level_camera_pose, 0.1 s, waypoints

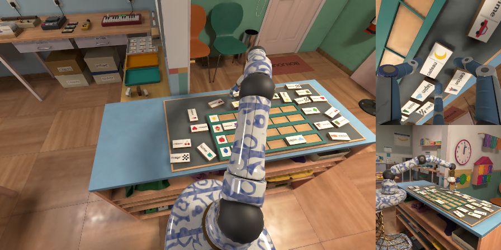R 292 611 668, -1 100 0, -25 0 97, 66, tips 0 -41 146, 35 21 146, -35 21 146. Base. Camera 663, 0 79 62, 100 0 0
R573653417499600500475500597066t500500500i500500500m500500500 B500500500

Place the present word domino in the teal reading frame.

R573653417499600501475499597066m501500500
